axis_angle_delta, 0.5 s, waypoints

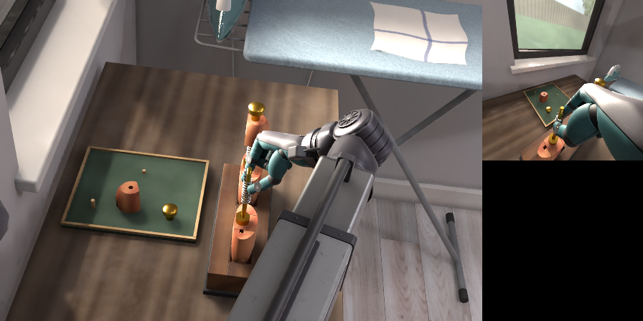R 653 19 223, -23 40 -89, 81 58 5, 0, tips 16 37 121, 16 63 122, 7 33 70, -8 28 65, -17 31 56. Base. Camera -167 -30 1053, 72 6 -69, 17 -98 9

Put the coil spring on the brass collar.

position: 0.0 0.0 -4.2; rotation: -0.80 -0.40 -0.44 0.2; thumb: 0.2 1.2 -0.4; index: 0.1 -0.7 -0.2; middle: 0.0 0.0 0.0; ring: 0.0 0.0 -0.1; little: 0.1 -0.1 0.1
